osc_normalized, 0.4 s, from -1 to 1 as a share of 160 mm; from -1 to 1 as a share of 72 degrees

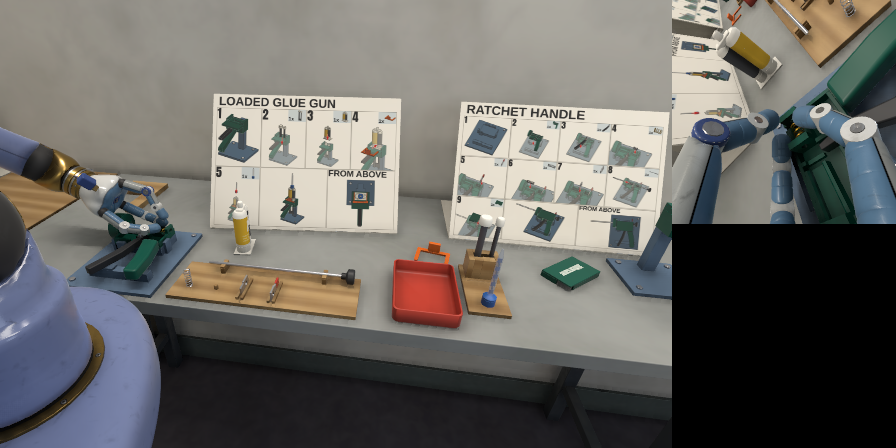R 467 8 53, -16 -89 -43, -19 46 -87, 16, tips 0 -13 146, 16 8 146, -16 7 146. Base. Camera -222 -314 443, 86 -5 -50, -4 -100 2

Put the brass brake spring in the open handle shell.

[-0.017, -0.014, 0.030, 0.009, -0.011, -0.004, 0.77, 0.000, 0.002, 0.006, 0.000, 0.000, 0.000, 0.010, 0.010, 0.002, 0.000, 0.000, 0.000]
